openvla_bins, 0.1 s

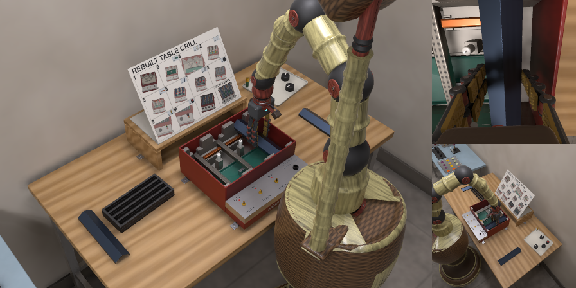R 165 -29 2005, 1 71 70, 76 -46 46, 55. Base. Camera 1503, 0 -71 -70

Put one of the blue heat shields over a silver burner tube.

128 128 128 128 128 128 126 128 128 128
